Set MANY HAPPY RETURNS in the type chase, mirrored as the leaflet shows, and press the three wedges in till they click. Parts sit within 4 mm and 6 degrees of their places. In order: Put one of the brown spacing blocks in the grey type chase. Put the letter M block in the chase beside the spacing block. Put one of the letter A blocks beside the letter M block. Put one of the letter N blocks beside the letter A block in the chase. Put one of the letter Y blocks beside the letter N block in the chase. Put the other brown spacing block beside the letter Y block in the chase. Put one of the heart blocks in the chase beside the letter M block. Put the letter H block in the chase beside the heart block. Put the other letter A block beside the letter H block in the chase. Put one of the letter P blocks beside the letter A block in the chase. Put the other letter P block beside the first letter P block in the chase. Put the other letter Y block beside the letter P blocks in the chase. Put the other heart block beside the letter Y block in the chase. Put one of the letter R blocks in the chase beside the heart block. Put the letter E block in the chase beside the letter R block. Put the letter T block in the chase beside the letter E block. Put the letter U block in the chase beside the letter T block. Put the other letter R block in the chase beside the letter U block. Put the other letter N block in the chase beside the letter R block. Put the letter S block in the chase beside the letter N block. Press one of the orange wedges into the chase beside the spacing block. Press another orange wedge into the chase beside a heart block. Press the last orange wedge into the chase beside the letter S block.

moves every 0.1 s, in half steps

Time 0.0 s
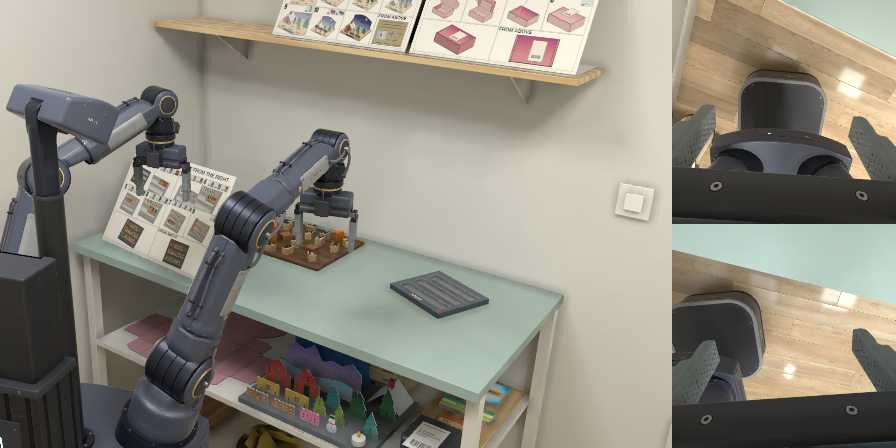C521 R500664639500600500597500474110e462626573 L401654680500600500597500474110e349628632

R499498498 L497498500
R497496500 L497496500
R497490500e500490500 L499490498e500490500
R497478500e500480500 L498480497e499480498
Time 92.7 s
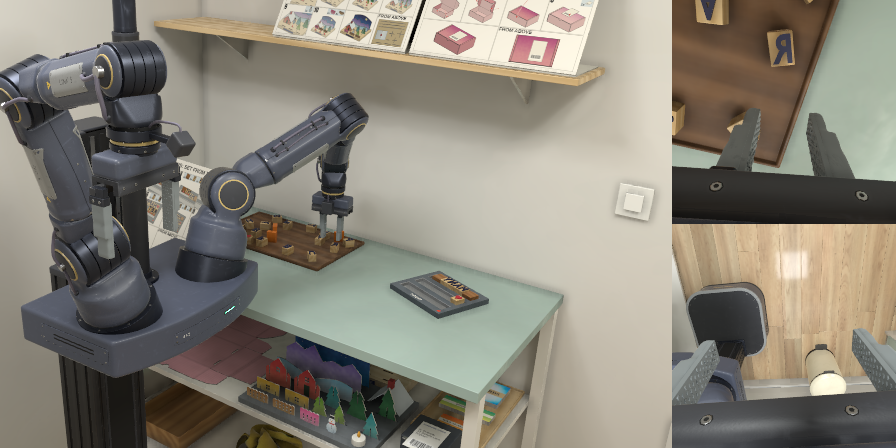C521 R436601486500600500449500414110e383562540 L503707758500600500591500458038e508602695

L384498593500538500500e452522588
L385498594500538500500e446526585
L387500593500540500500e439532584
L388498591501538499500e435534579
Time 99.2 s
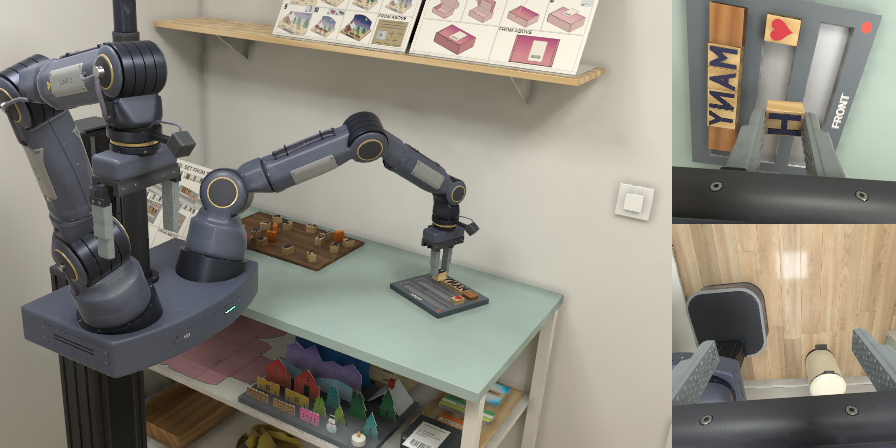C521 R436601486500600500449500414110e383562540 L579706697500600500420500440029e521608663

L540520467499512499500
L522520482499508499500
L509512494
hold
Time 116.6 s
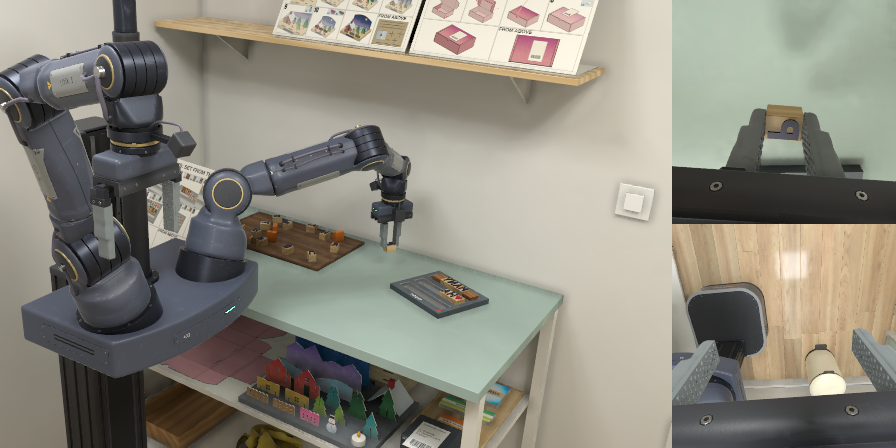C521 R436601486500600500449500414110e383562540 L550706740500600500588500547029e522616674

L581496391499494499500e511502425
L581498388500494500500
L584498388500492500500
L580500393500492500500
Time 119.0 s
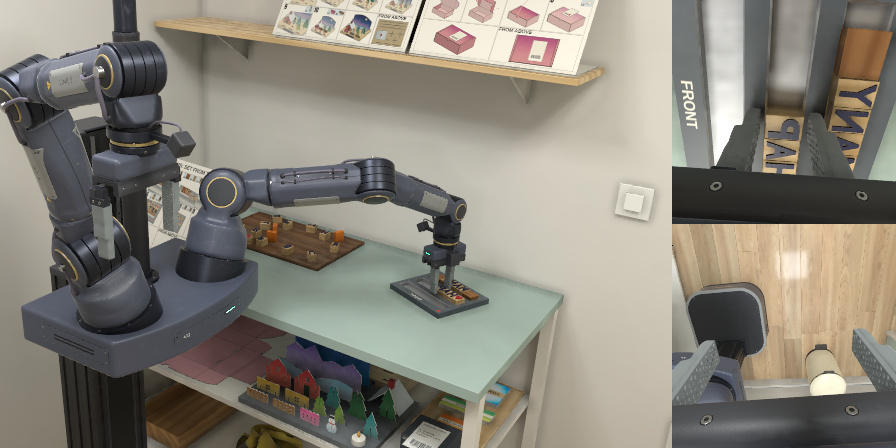C521 R436601486500600500449500414110e383562540 L580719701500600500584500554038e526628652

L499488501
L499476501
L497464500
L496454501
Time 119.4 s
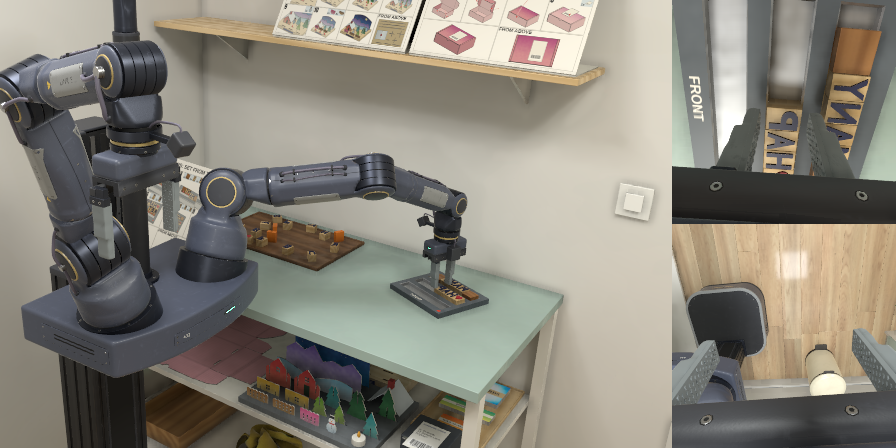C521 R436601486500600500449500414110e383562540 L579714701500600500584500554038e526626652

L486456511500498500500
L471464528500494500500
L445474556500490500500e494474511
L422484578500488500500e495476524
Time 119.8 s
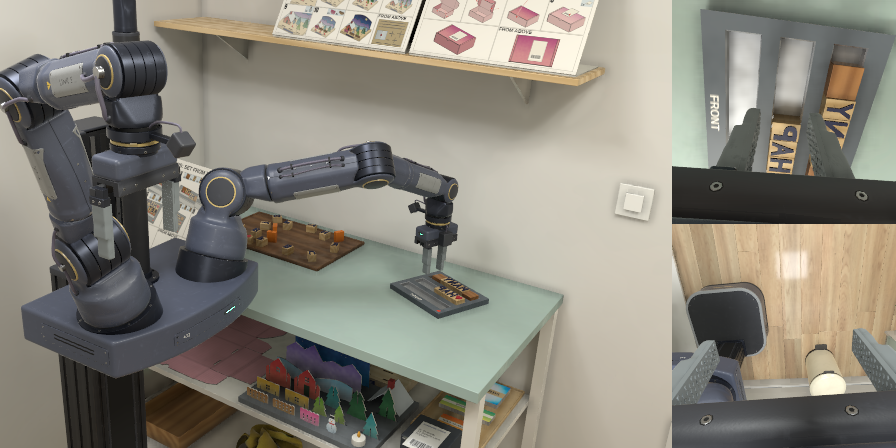C521 R436601486500600500449500414110e383562540 L572707708500600500581500558038e525619653

L406494593500486500500e495478538
L402498597500484500500e495482549
L402500597500482500500e495488555
L401498599500482500500e493492562
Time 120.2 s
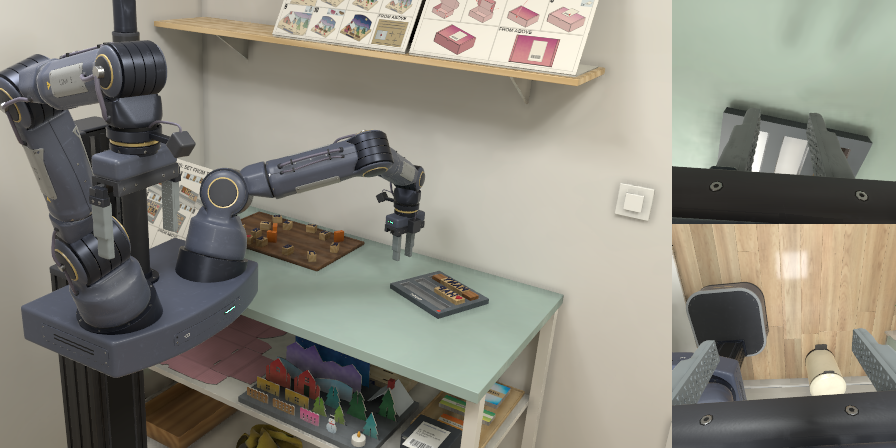C521 R436601486500600500449500414110e383562540 L553707728500600500574500568038e523615662

L401498599500484500500e490494568
L404498596500484500500e489500569
L401498599500484500500e487508576
L401498599500484500500
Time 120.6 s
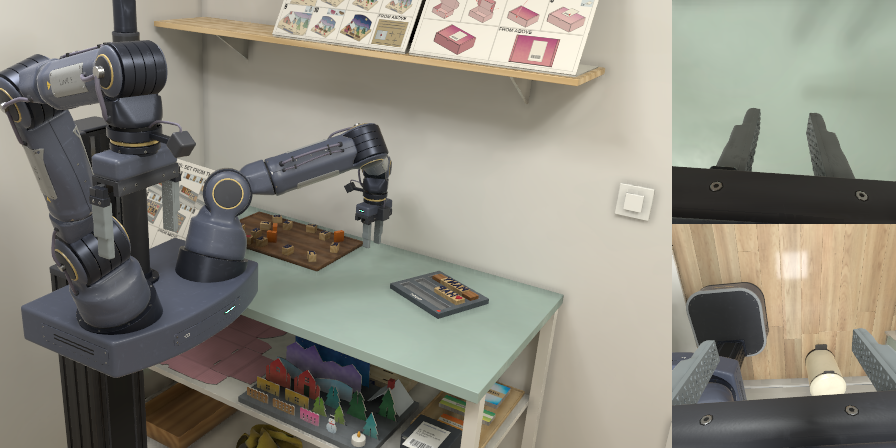C521 R436601486500600500449500414110e383562540 L533707748500600499566500575038e521615677

L404500596500484500500
L402500597501484501500
L402498597501484501500
L402498597500484500500e463526586
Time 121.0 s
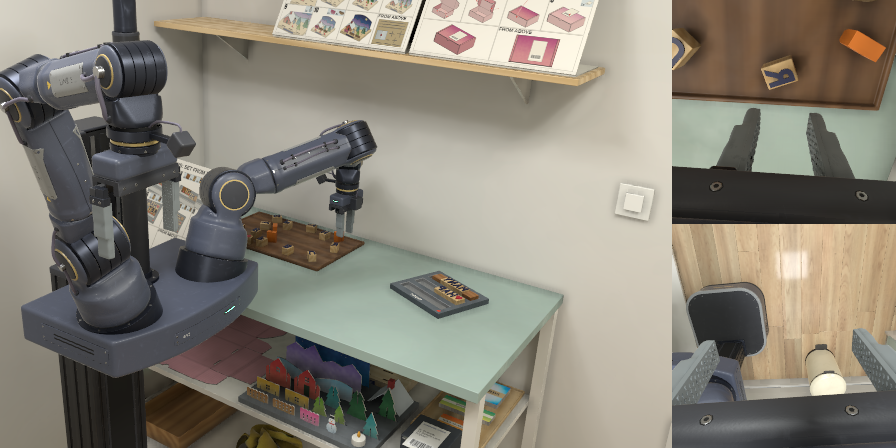C521 R436601486500600500449500414110e383562540 L513707768500600500557500582038e516618694

L401498599500484500500e456532587
L399498597500484500500e449536588
L402498594501484499500e440534588
L404498596501484499500e431536586
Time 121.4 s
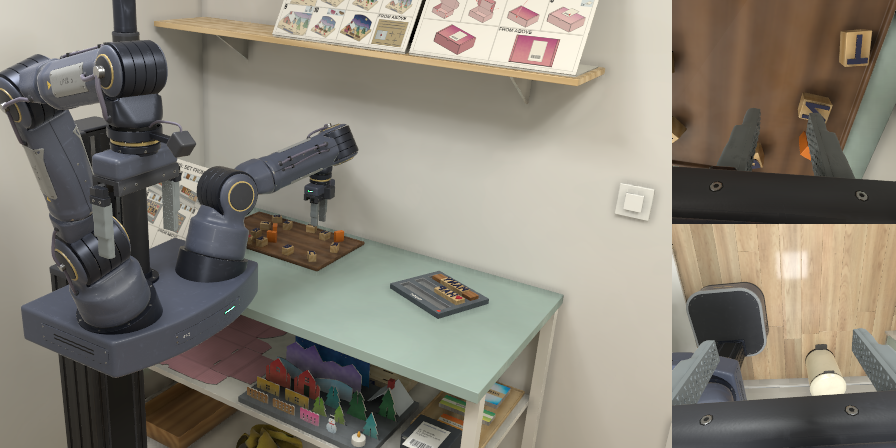C521 R436601486500600500449500414110e383562540 L493707788500600500547500588038e505625712

L401500599501482499500e416542589
L406500593500484500500e408544580
L419504578500486500500
L438508560501490499500
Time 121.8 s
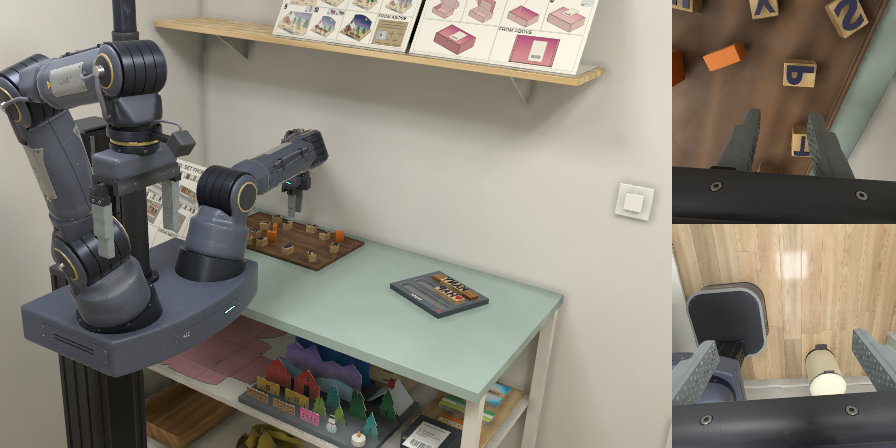C521 R436601486500600500449500414110e383562540 L476708806500600499537501593038e487633729

L463514536501494499500
L480514519
L493510507
hold
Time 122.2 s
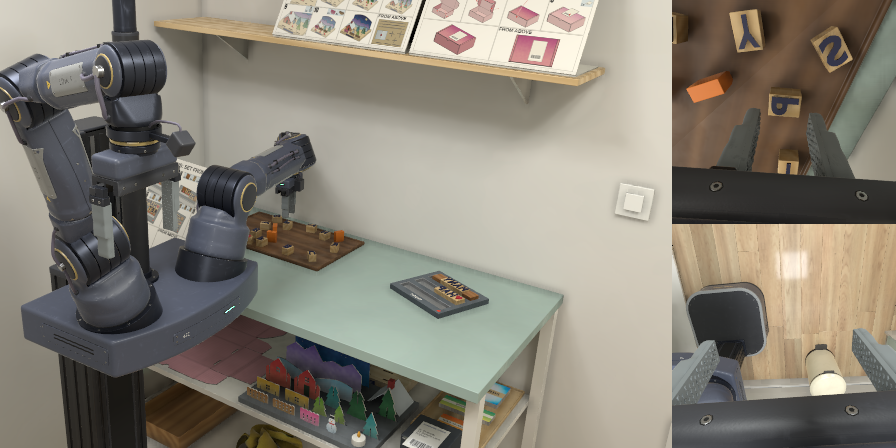C521 R436601486500600500449500414110e383562540 L472710810500600499535501594038e479638734

L499498499
hold
L499500499
L500516500
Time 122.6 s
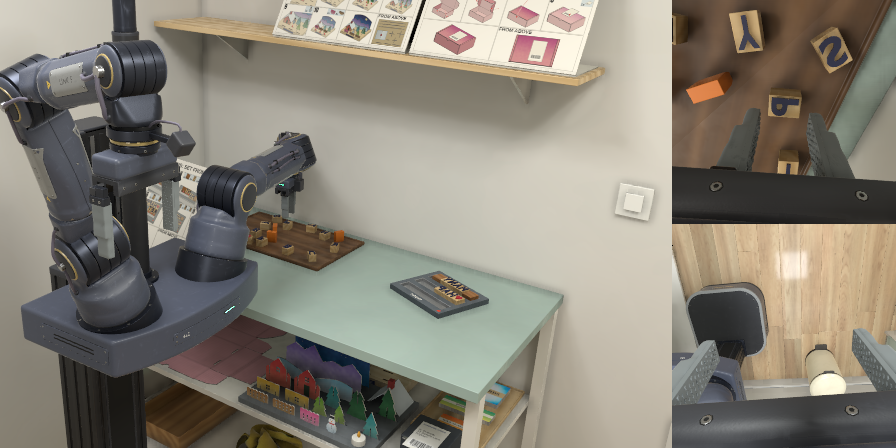C521 R436601486500600500449500414110e383562540 L472711810500600500535500594038e479638734

L499530499
L499534499
L499528499
L499518499
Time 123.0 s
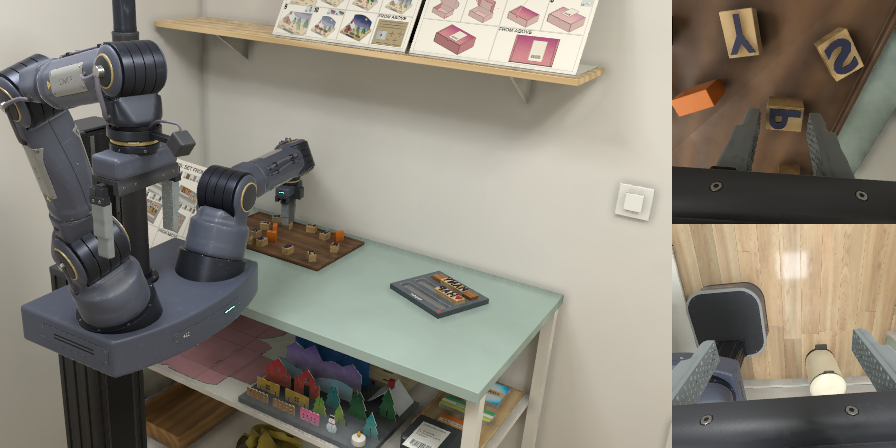C521 R436601486500600500449500414110e383562540 L472718810500600500535500594038e478641734

L497510500500500500485
hold
L499500499
hold
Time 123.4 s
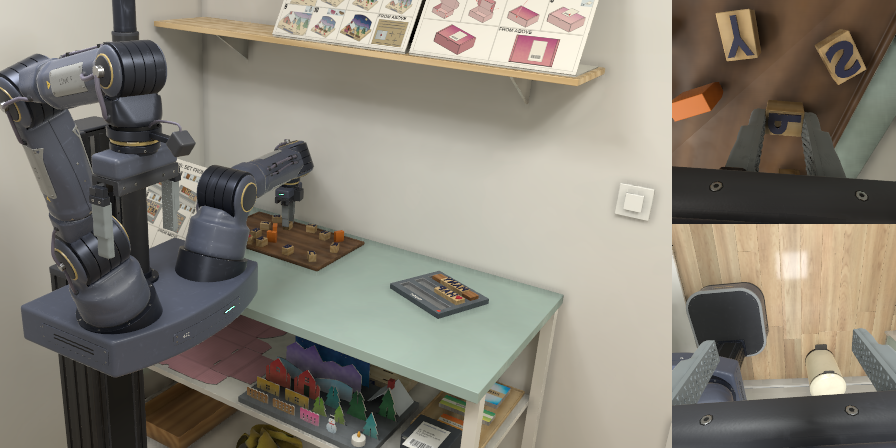C521 R436601486500600500449500414110e383562540 L472719810500600499535501594029e478642735

hold
hold
L499496499501500499492
L499488499
L499476499
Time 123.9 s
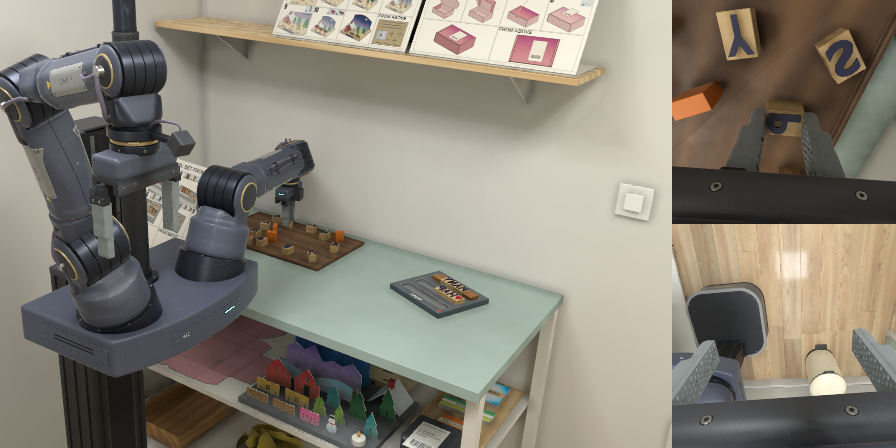C521 R436601486500600500449500414110e383562540 L472718810501600500535500594029e478642734

L499458499
L500446497500504500500
L512448486499514501500e524472485
L529460469499530501500
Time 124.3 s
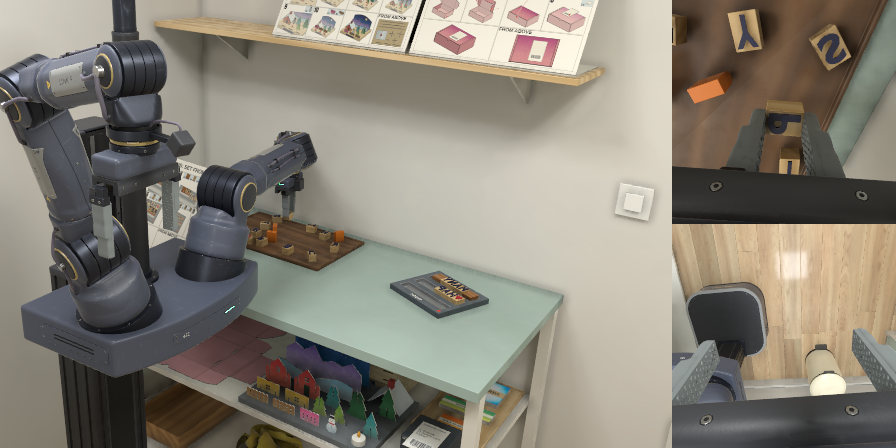C521 R436601486500600500449500414110e383562540 L473709809501600500539500592029e481636733

L556474443500558500500
L581484419500584500500
L598492400500600500500
L602496393501608501500e588444410
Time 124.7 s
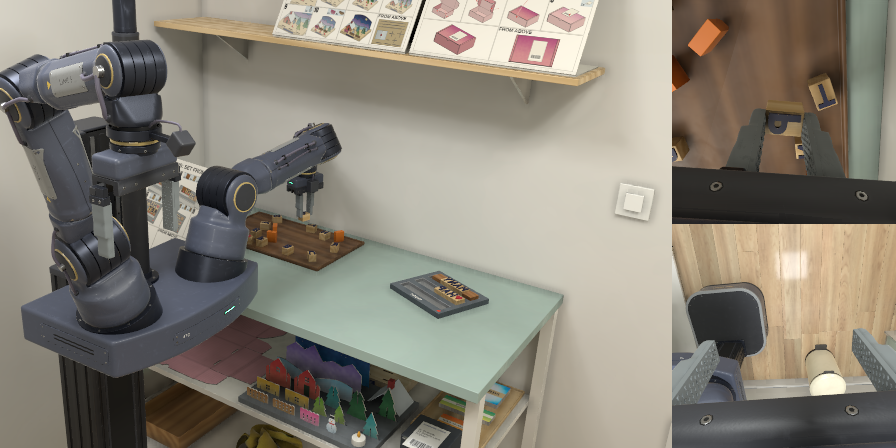C521 R436601486500600500449500414110e383563540 L488705795501600500580499560029e497625720

L601498394500608500500e574452409
L604498394499610501500
L599498399499606501500
L599498399500606500500
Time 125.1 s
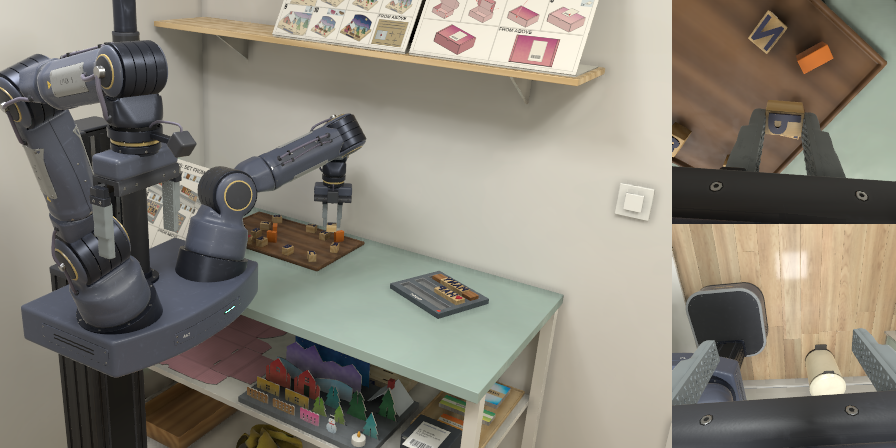C521 R436601486500600500449500414110e383562540 L509705774500600500599500488029e510615702

L602498396500608500500e530460421
L599498399500606500500e524468424
L599498399500606500500e518470430
L599498399500604500500e512472438
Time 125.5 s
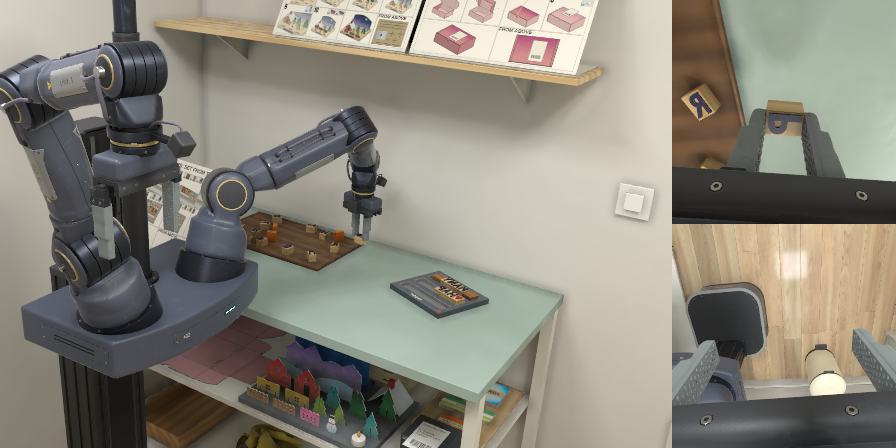C521 R436601486500600500449500414110e383563540 L530705752500600500563500423029e515607686

L601498397500606500500e511478442
L602498396499608499500e509486446
L602498396499608499500e509494449
L599498399500604500500
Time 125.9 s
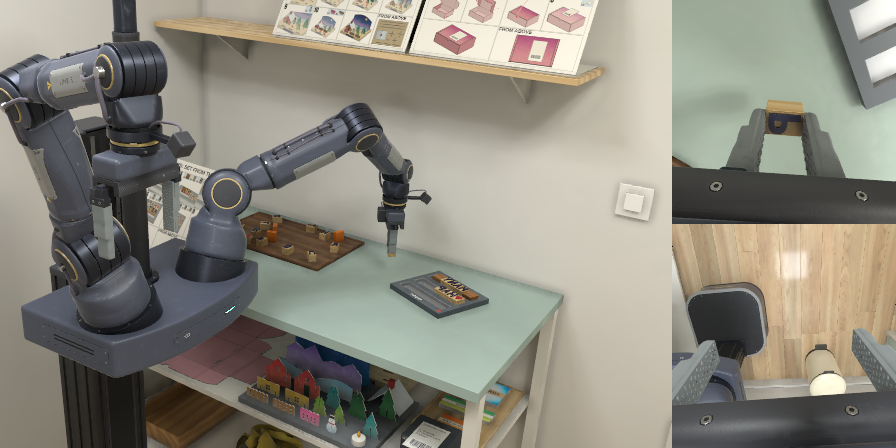C521 R436601486500600500449500414110e383562540 L551705732500600500494500400029e517604675

L602498396500608500500
L595498403500602500500
L579506418499586499500
L563516436499568499500e514528480
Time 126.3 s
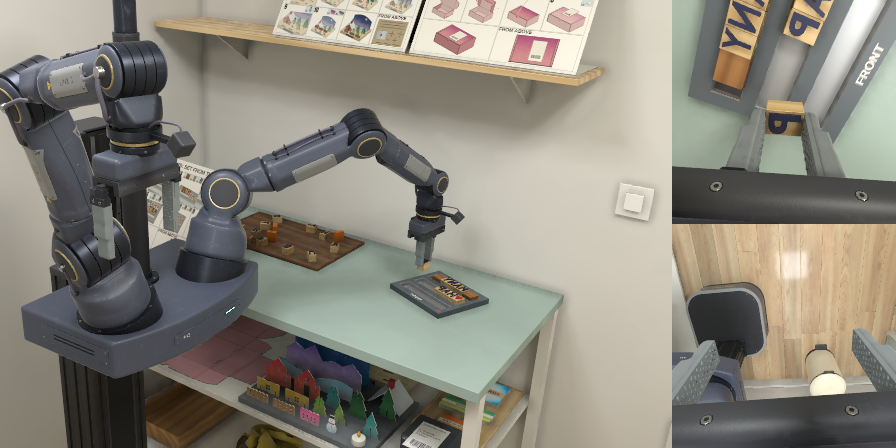C521 R436601486500600500449500414110e383563540 L570706712500600500430500429029e519606669

L539522460500542497500
L520522478501522499500
L506512492
hold
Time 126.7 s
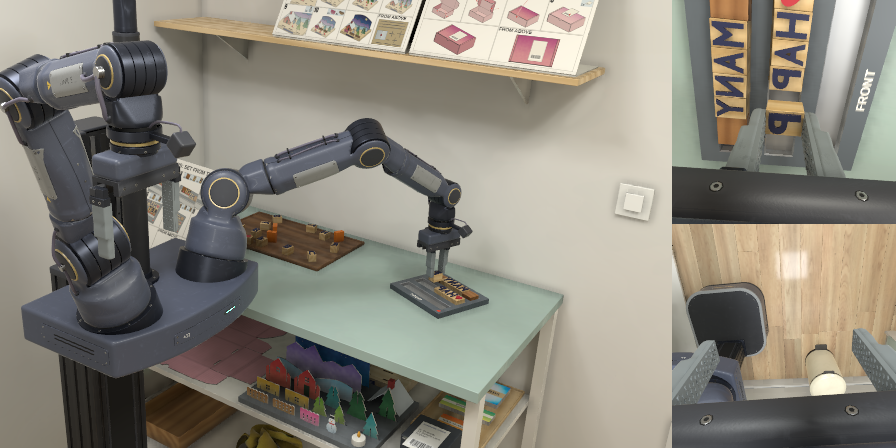C521 R436601486500600500449500414110e383562540 L576710706500600500416500445029e521611667

L499498501499500499500
hold
hold
L499512499
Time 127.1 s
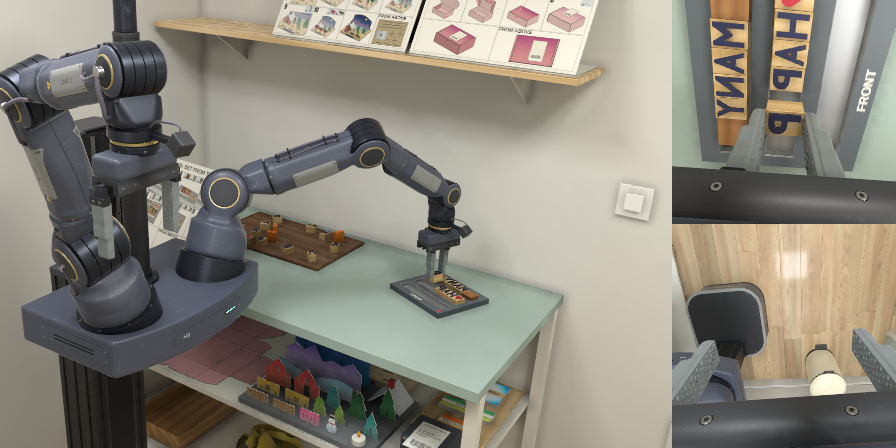C521 R436601486500600500449500414110e383562540 L576710706500600500416500445029e521611667

L499526499
L499532499
L500528500
L500520500
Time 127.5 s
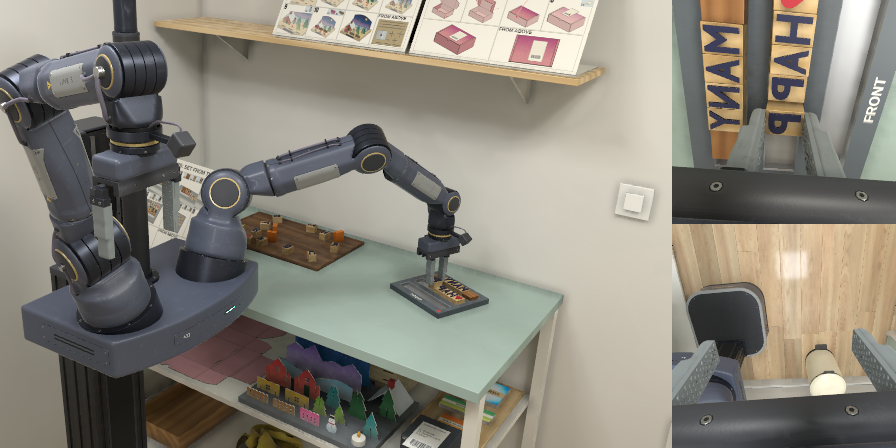C521 R436601486500600500449500414110e383562540 L577716706500600500416500445029e523614668

L499514499
L500510497
L500506497500500500510
L499500499500500500509
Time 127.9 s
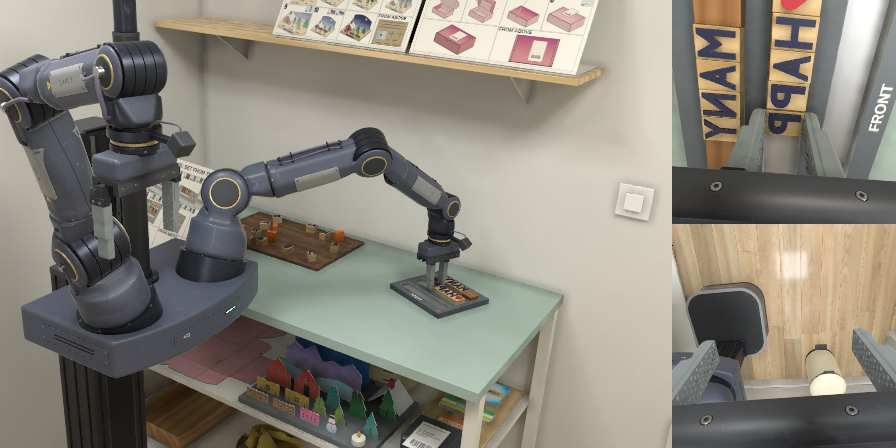C521 R436601486500600500449500414110e383562540 L577718705500600500416500445029e523616668

hold
hold
hold
L499488499
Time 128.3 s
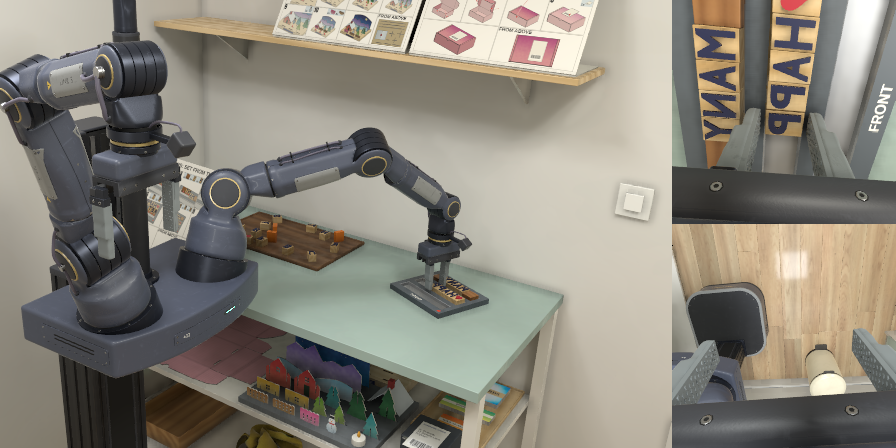C521 R436601486500600500449500414110e383562540 L577719705500600500416500445038e523616668

L499478499
L499464501
L496456504
L484454512500492500500
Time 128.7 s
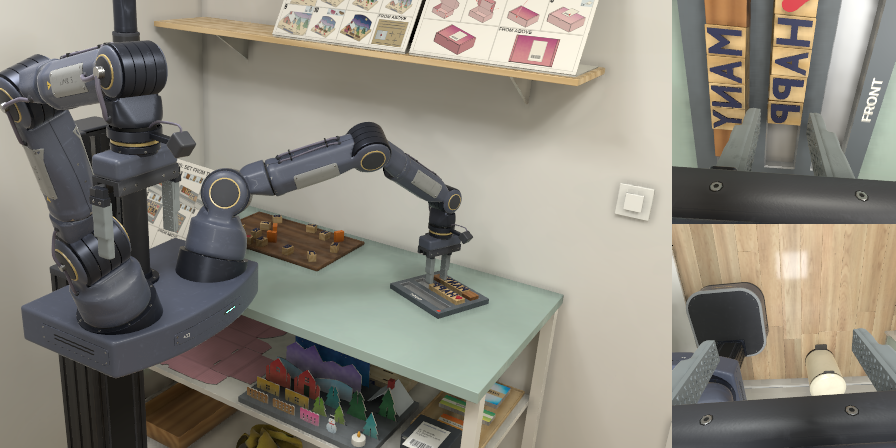C521 R436601486500600500449500414110e383562540 L577712705501600500416500445038e522612667

L466462525500482500500e487468498
L435474551500466500500e484466507
L411486572500452500500
L394492589500442500500
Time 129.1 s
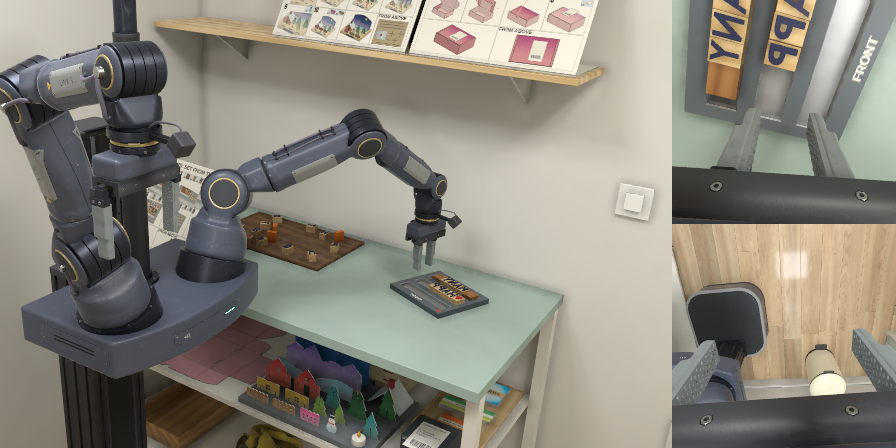C521 R436601486500600500449500414110e383563540 L566707714501600500430500428038e518605669

L389496593500438500500
L387498593499438501500
L389500590499440501500e485492545
L387498593501438501500e486498546
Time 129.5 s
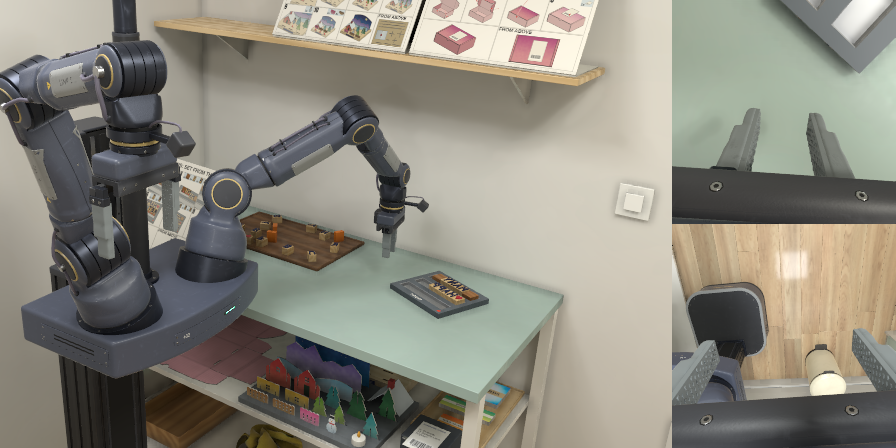C521 R436601486500600500449500414110e383562540 L543707733501600499467500406038e514600679

L387500593501438501500e485504551
L390500590500438500500e481508558
L387498593500438500500e479514562
L390498590500440500500e479518562
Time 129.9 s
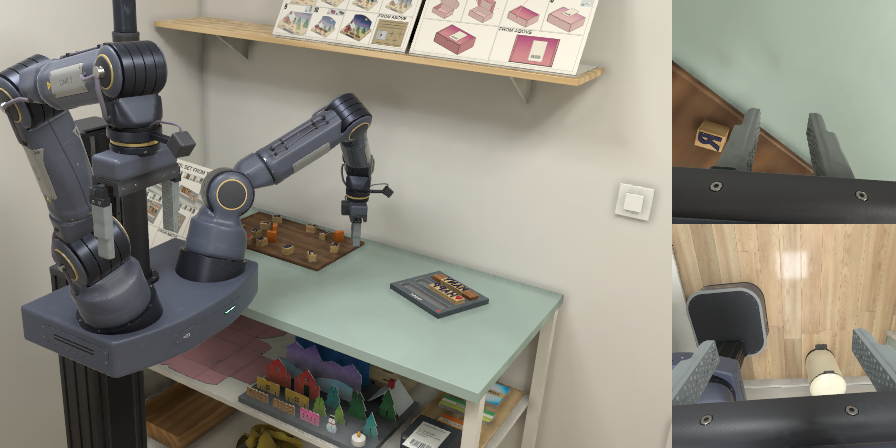C521 R436601486500600500449500414110e383562540 L520707752500600500511500401038e510602690

L390498590500440500500e478526566
L387498593500438500500e473532570
L387498593500438500500e468536573
L390500590500440500500e463540574
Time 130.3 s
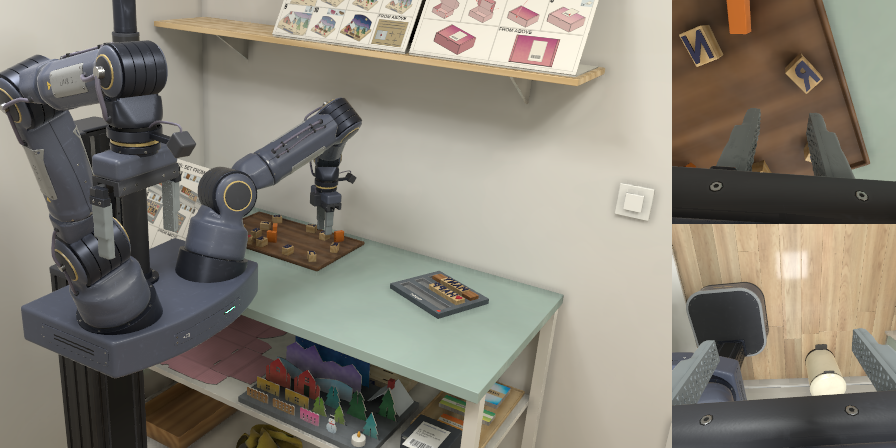C521 R436601486500600500449500414110e384563540 L498707771500600500552500415038e505608705

L390500590500438500500e456544576
L387500593500438500500e448552578
L388498591500438500500
L390498590500440500500
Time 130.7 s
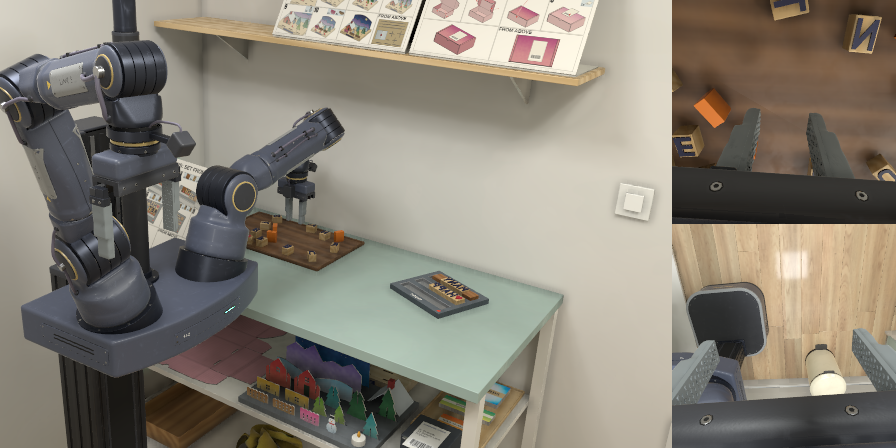C521 R436601486500600500449500414110e383562540 L476707790500600499584500445038e494618721

L392500587503440500500
L410504573503450500500
L428510555501462499500
L457514533501476499500
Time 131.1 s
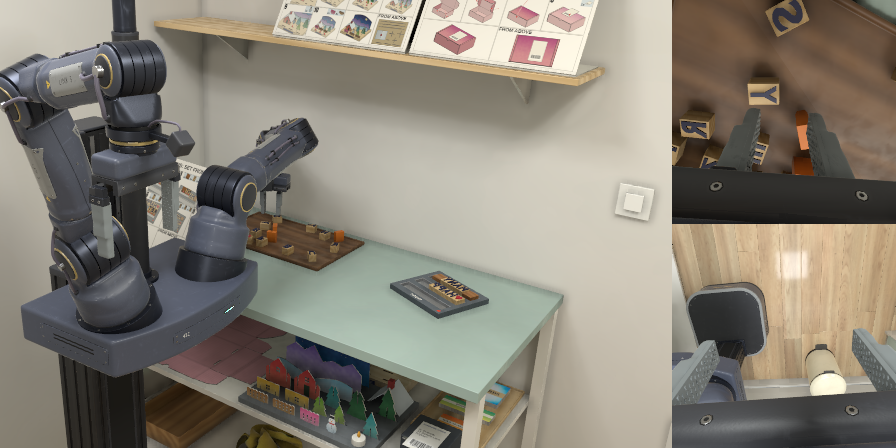C521 R436601486500600500449500414110e383562540 L457708805500600499598500478038e478628733

L476514518500486500500
L493508507
hold
hold
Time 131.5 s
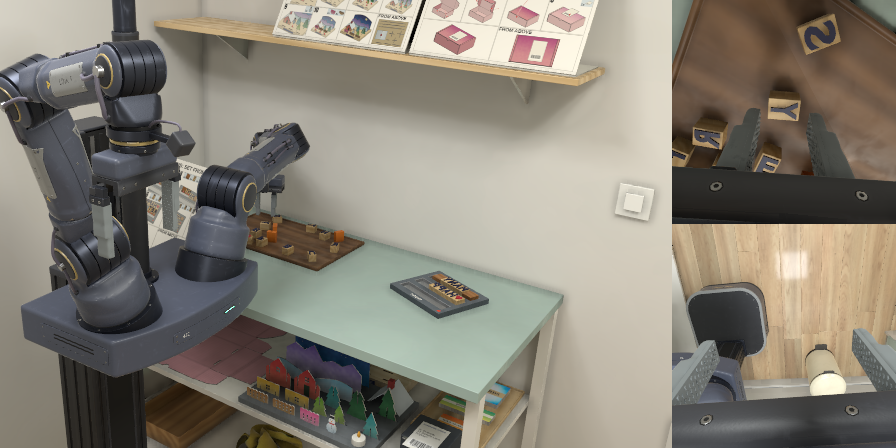C521 R436601486500600500449500414110e383562540 L454710808500600499599500484038e474631736

hold
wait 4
L500516500
L500532500
L499538499e500530503
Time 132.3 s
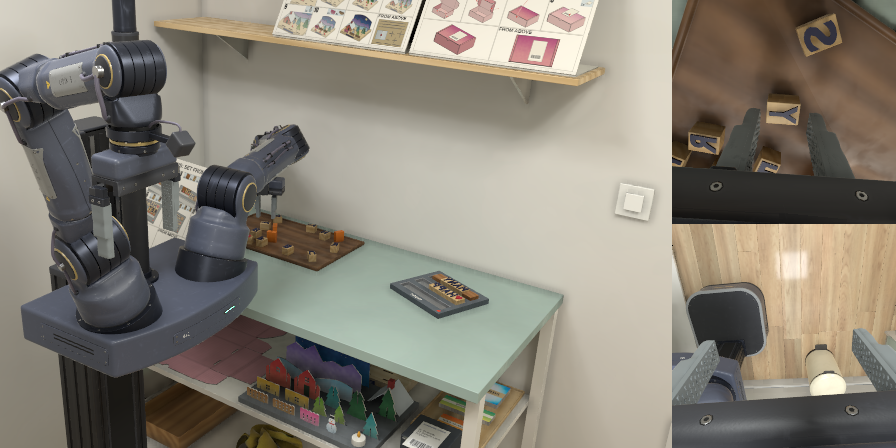C521 R436601486500600500449500414110e383562540 L454714808500600499599500484038e474633736

L499528499
L500520497
L500510500501500499485
L499504499
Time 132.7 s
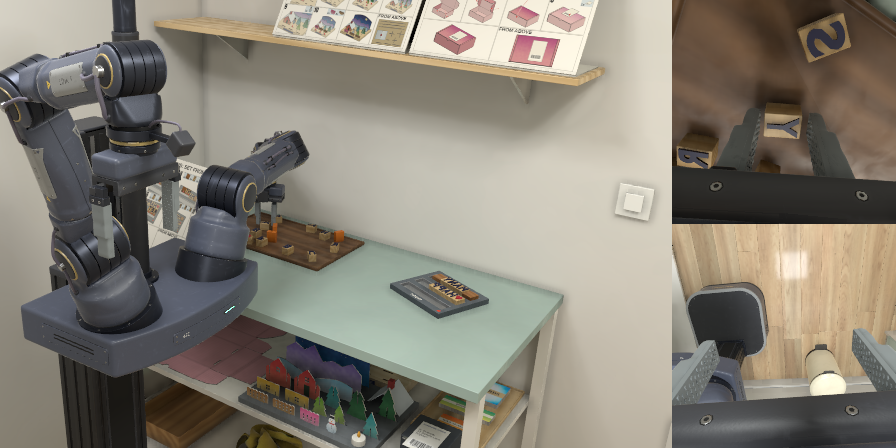C521 R436601486500600500449500414110e383562540 L454718808500600500599500484038e474637736

hold
hold
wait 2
L499498499500500500492
L499488499
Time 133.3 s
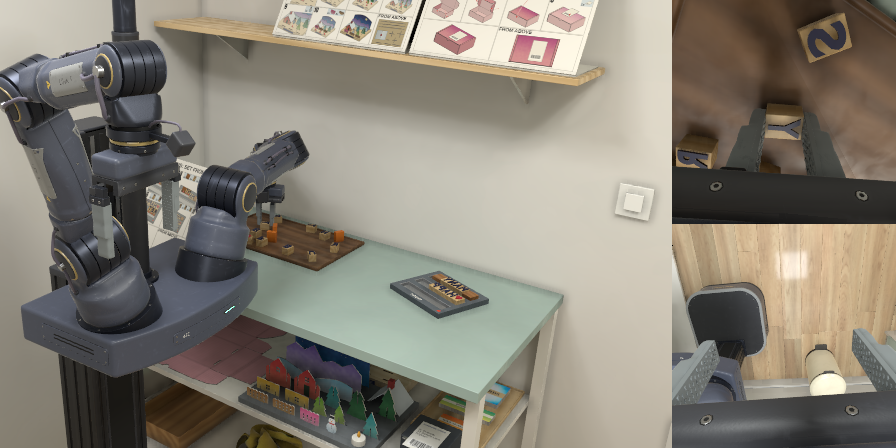C521 R436601486500600500449500414110e383562540 L454719808500600500599499484029e474637736

L499476499
L499458499
L501446499
L513448487500498500500
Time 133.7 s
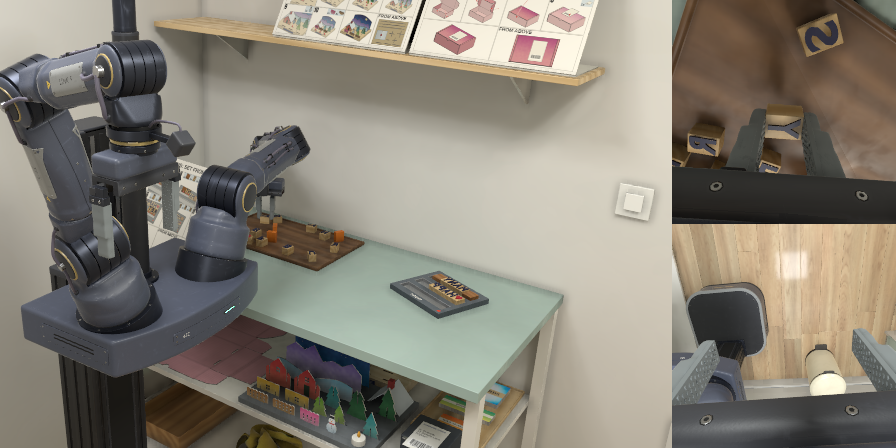C521 R436601486500600500449500414110e383562540 L454712808501600500599499484029e475632735

L529460475500494500500
L559476452500488500500
L585484429499484501500e589456439
L603492414499482501500e599458424
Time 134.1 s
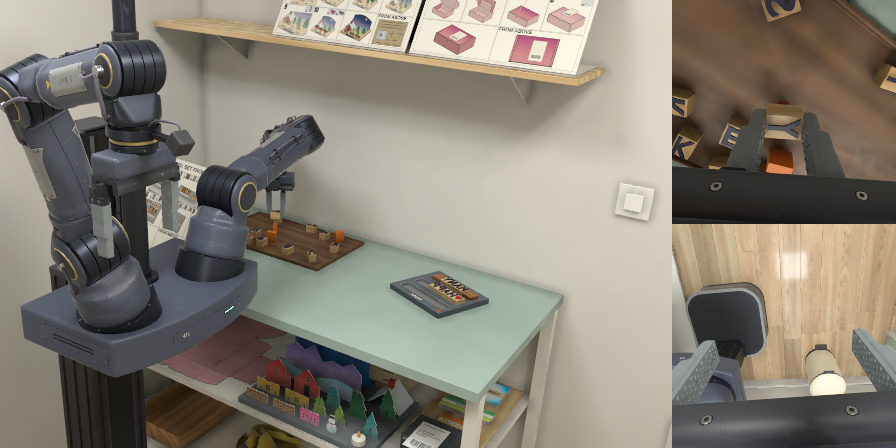C521 R436601486500600500449500414110e383562540 L465706799501600500600499491029e487623728

L605496413499482501500
L606498411500482500500
L605498413500482500500
L606498411500482500500e562470415
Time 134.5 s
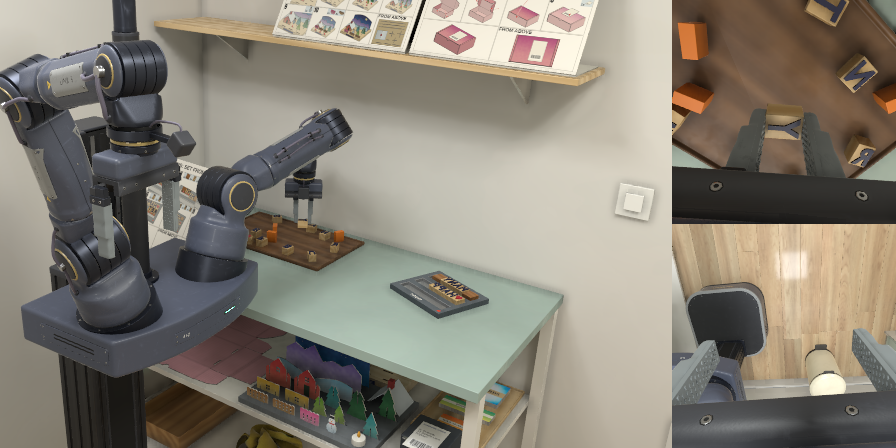C521 R436601486500600500449500414110e383562540 L487706781500600500600500504029e503615711

L605498413499482501500e555478416
L606498411499480499500e550482416
L605498413499480499500e544486416
L605500413500482500500
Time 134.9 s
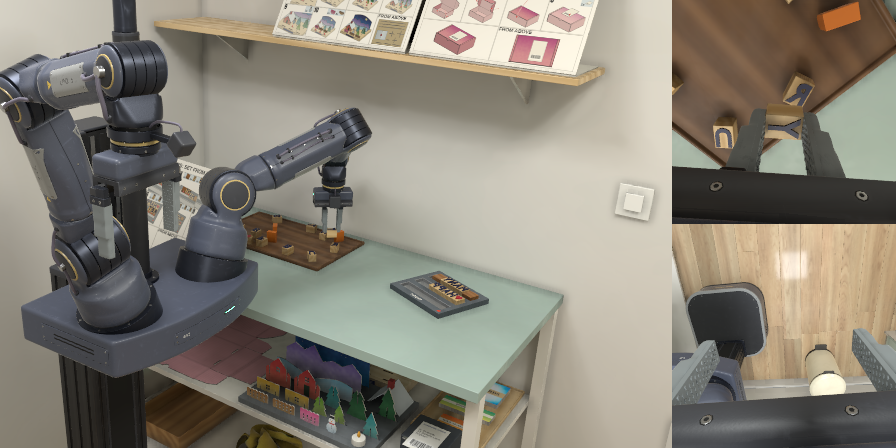C521 R436601486500600500449500414110e383562540 L509705764500600500598500518029e513611694

L606500411500482500500
L606498411500482500500
L602498416499480499500e525506423
L605498413499480499500e524512424
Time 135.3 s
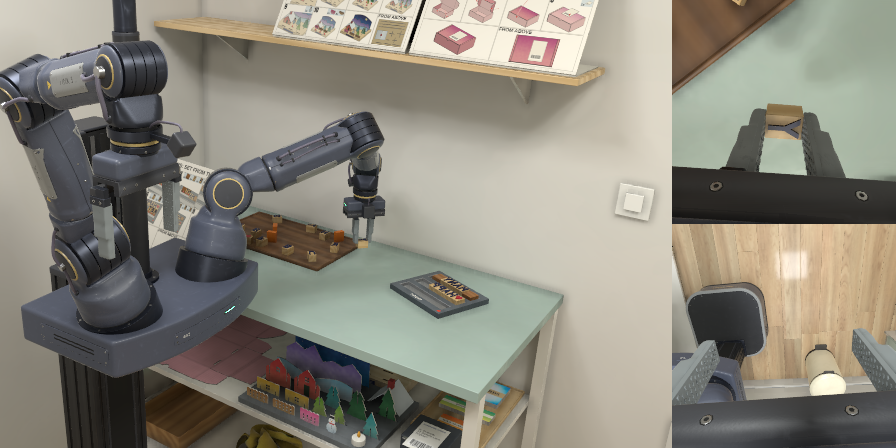C521 R436601486500600500449500414110e383562540 L531705745500600500595500531029e519610677

L603498414500482500500e521516430
L605498413500482500500e517516434
L606500411499482499500e515522438
L602498416499482499500e512526446
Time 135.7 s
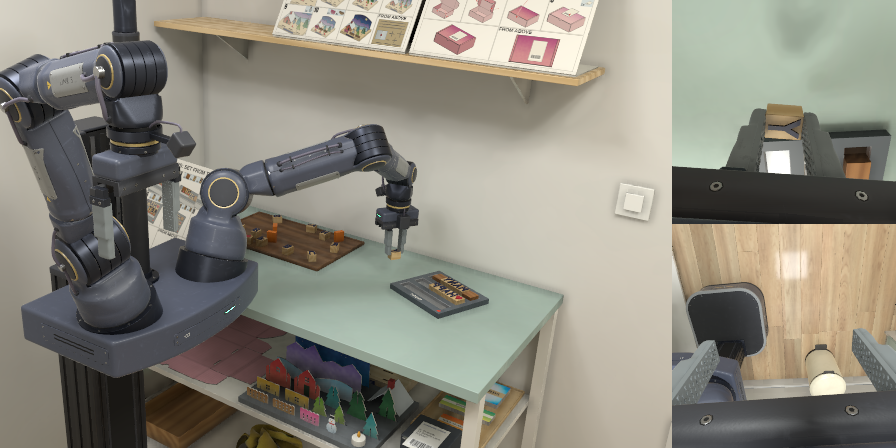C521 R436601486500600500449500414110e383562540 L552705728500600500590500543029e523613663

L602498416499482499500
L586506428500484500500
L565514446500488500500
L539522468499492499500
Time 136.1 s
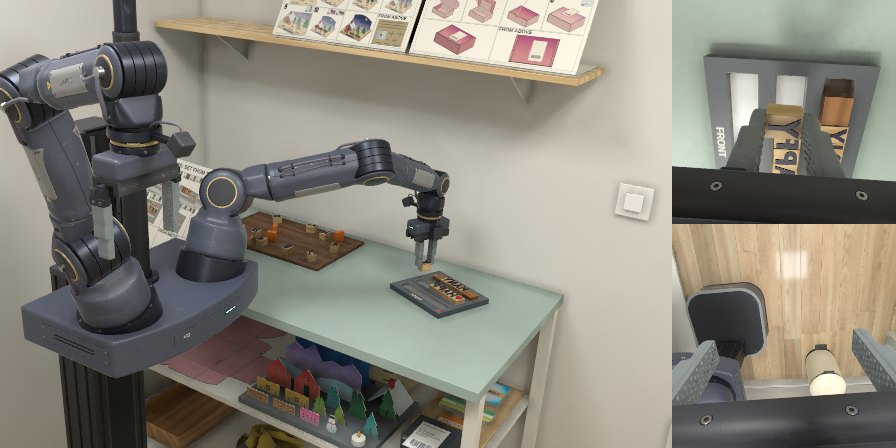C521 R436601486500600500449500414110e383562540 L570707713499600500585501553029e525619656

L522522482
L507514493501498499500
hold
hold
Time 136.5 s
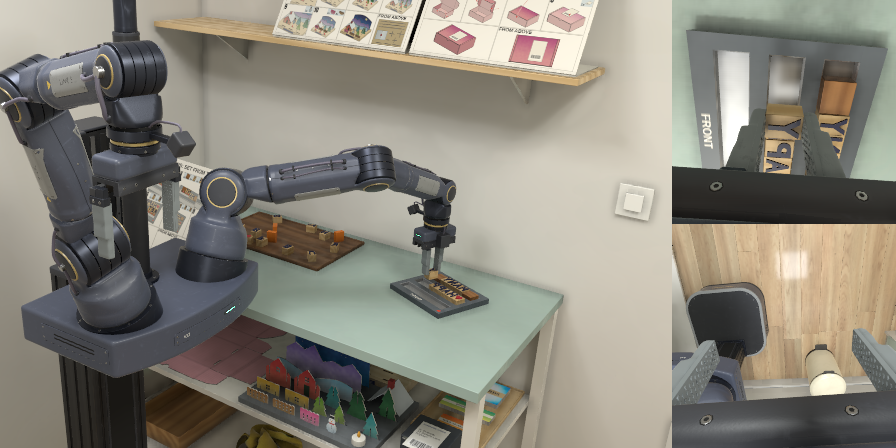C521 R436601486500600500449500414110e383562540 L574710710500600500584500554029e525622656

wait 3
L497498503
hold
hold
L497498500
hold
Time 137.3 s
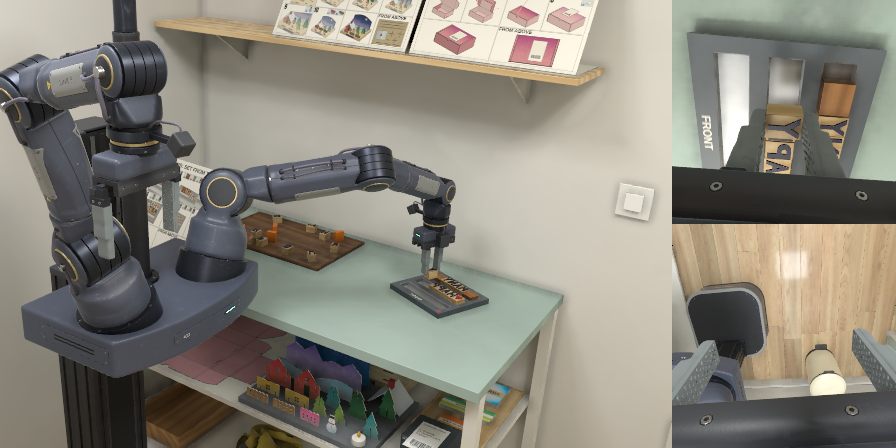C521 R436601486500600500449500414110e383562540 L573710711500600500584500554029e525622656

hold
L499512499
L499526499
L497532500
L497526500
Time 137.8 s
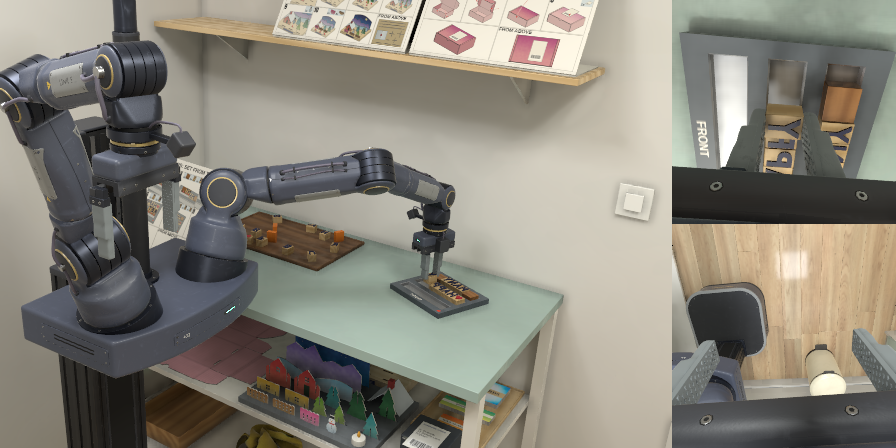C521 R436601486500600500449500414110e383562540 L573714710500600500584500554029e526624656

L499522499
L500516497
L500510497
L500504497500500500510
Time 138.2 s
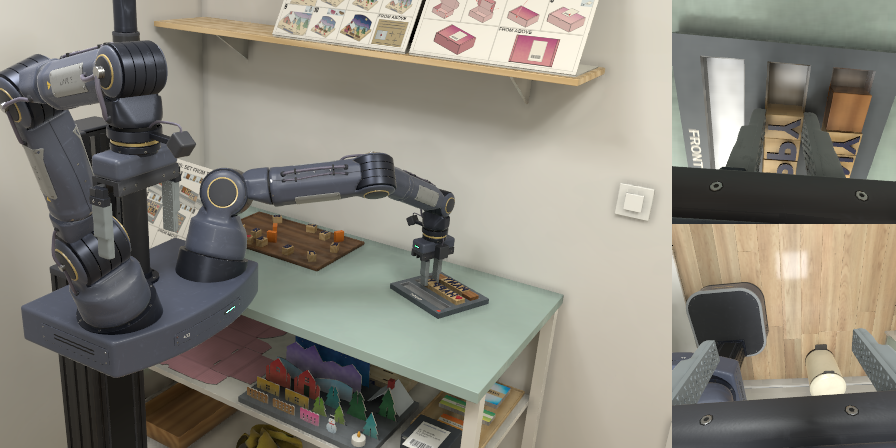C521 R436601486500600500449500414110e383562540 L573718710500600500584500554029e526627657

L499500499500500500509
hold
hold
hold
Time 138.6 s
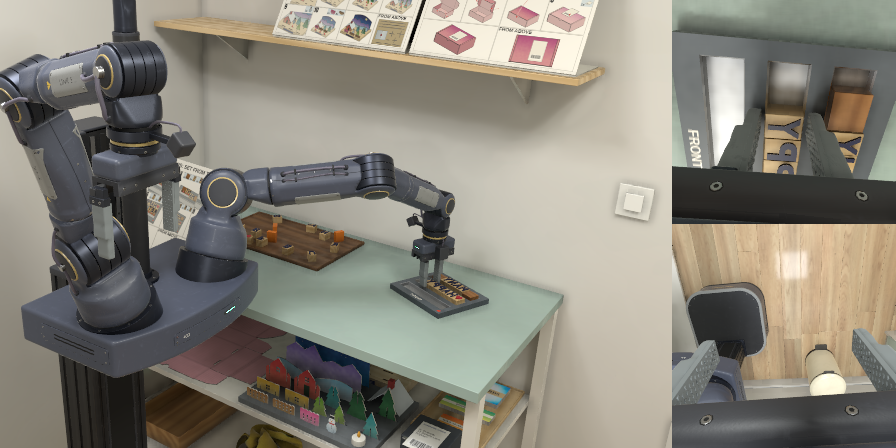C521 R436601486500600500449500414110e383562540 L573719710500600500584500555038e526627657

hold
hold
L500488500e500502494
L500478500
L499464499
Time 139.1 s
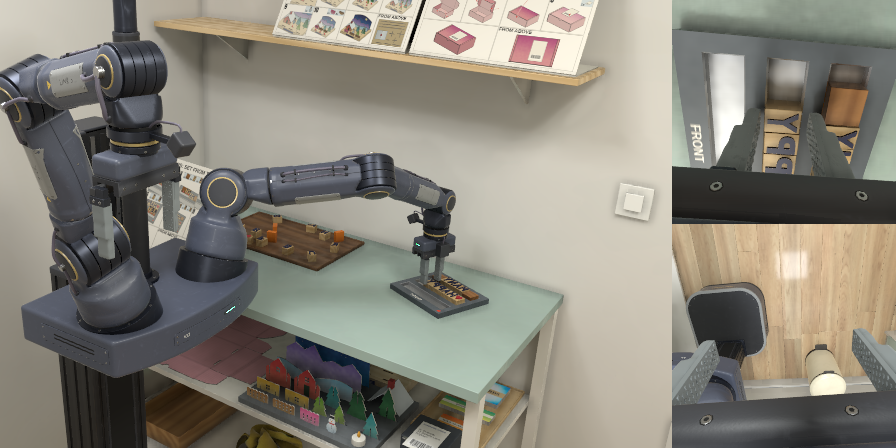C521 R436601486500600500449500414110e383562540 L574716710500600500584500554038e526627656

L493456501499498499500
L481454510499492499500
L461464521500482500500
L427474537500464500500
